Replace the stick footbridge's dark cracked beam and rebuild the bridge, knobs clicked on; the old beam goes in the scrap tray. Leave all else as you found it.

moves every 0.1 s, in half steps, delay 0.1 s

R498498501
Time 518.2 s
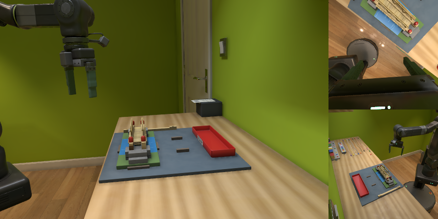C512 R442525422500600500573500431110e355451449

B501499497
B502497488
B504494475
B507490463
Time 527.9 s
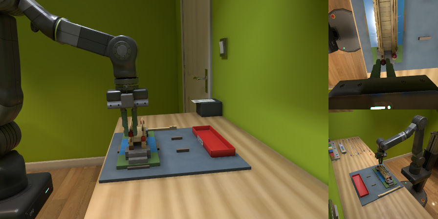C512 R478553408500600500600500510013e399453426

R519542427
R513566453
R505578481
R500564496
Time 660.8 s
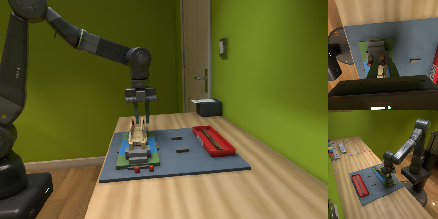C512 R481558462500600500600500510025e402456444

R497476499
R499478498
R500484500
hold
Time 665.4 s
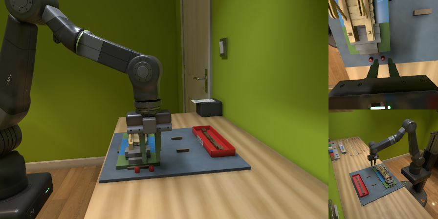C512 R492567395500600500600500510025e416461421

hold
R496508502
R496518502
R498524501
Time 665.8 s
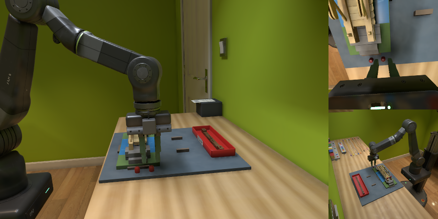C512 R491569396500600500600500510025e417461421

R498524501
R498518501
R498510501
R498504501
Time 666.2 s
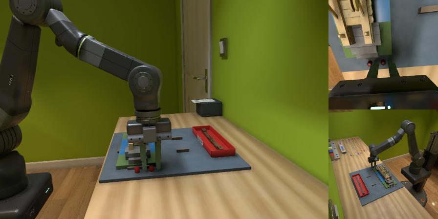C512 R492573396500600500600500510025e419462421

hold
hold
R498498501500500500475
hold
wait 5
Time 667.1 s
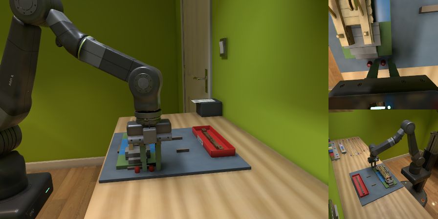C512 R492573396500600500600500510020e419462421

hold
hold
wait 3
R498480501
R497456503
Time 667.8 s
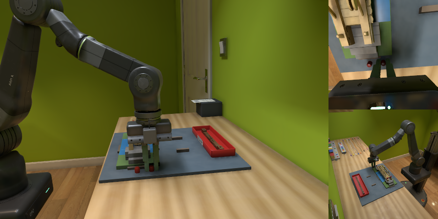C512 R492572396500600500600500510013e418462421

R494426516
R488412533
R478430561
R471464581
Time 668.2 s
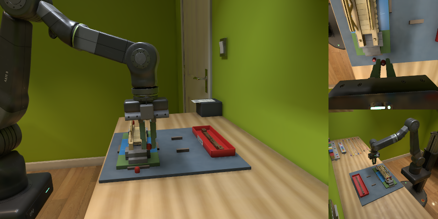C512 R489556403500600500600500510013e408457425

R476490573
R484502550
R491504525
hold
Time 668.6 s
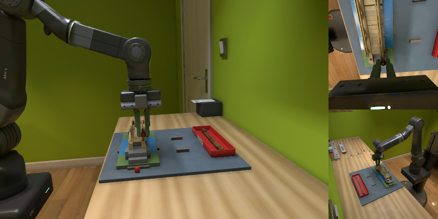C512 R485555415500600500600500510013e404455429

hold
hold
hold
R497502499
R497504499
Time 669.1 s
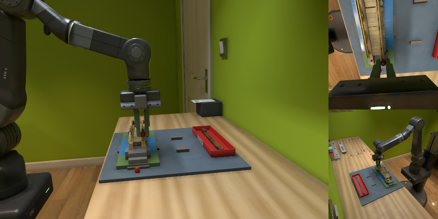C512 R485555415500600500600500510013e404455429

R498508501
R498510501
R498510501
R498508501
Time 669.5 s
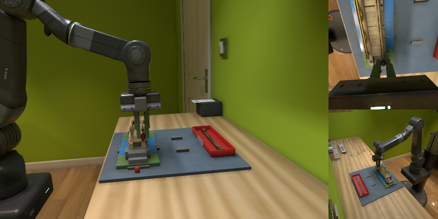C512 R485557415500600500600500510013e405455429

hold
hold
R497500499
hold
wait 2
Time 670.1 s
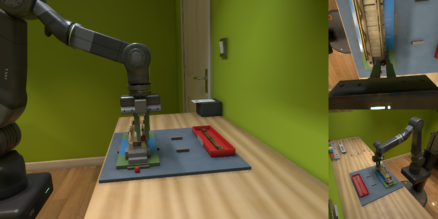C512 R485558415500600500600500510013e405456429

hold
hold
hold
R499500498500500500512
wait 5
R498494501
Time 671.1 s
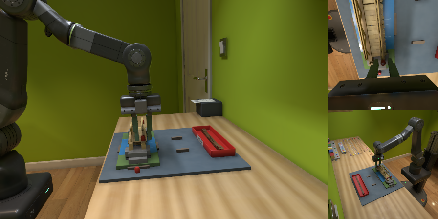C512 R485558414500600500600500510025e405456429

R498482501
R497476499
R497478499
R499484498
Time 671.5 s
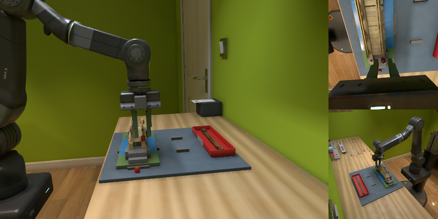C512 R485555414500600500600500510025e404455429

hold
hold
R496500502500500500475
hold
R498498501
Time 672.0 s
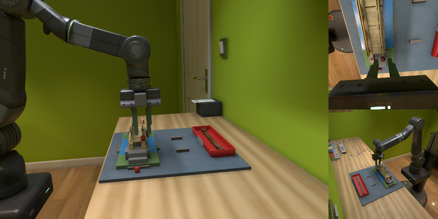C512 R485554414500600500600500510025e403455429

hold
hold
R498504501
R498510501
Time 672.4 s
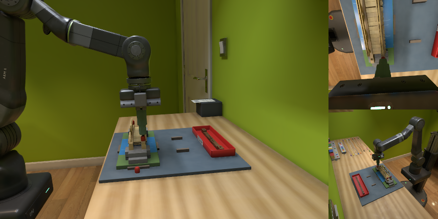C512 R485554414500600500600500510000e403455429

R498512501
R499512498
R497514499
R498514501
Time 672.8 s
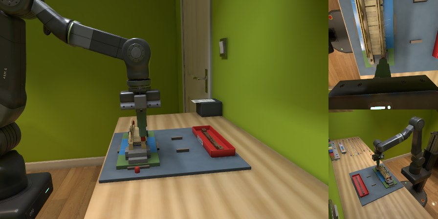C512 R485555414500600500600500510000e404455429

hold
hold
R500500500
R498490494501500502525
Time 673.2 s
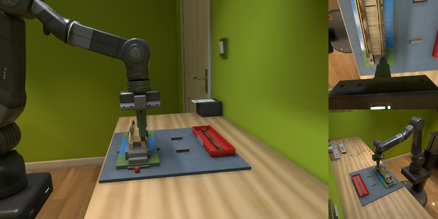C512 R485555414500600500600500510000e404455429

R493482466500500500500
R487480436
R484498420
R487520421
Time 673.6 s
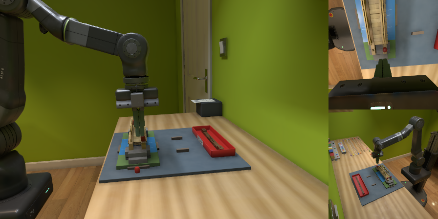C512 R483553402500600500600500510022e403455425

R490546444
R494564470
R496556491
R497536499
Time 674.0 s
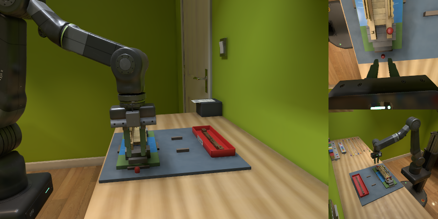C512 R482565394500600501600500510025e408457421

R498516501
hold
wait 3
R499498503
hold
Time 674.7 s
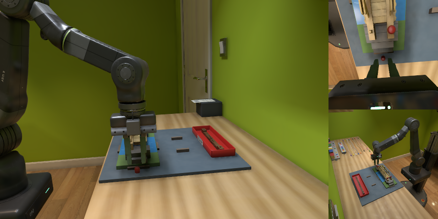C512 R482567394500600500600500510025e410458421

hold
R498498501
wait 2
R497508499
R497518499
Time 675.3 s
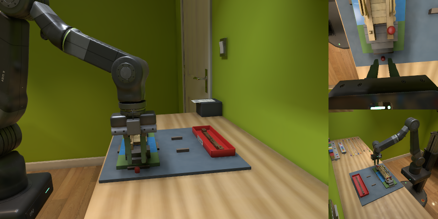C512 R482568394500600500600500510025e410458421

R498524501
R498522501
R498518501
R498512501
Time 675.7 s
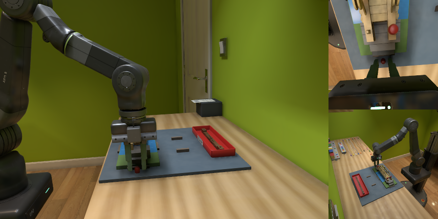C512 R482573394500600500600500510025e412459421

hold
hold
R498498501500500500475
hold
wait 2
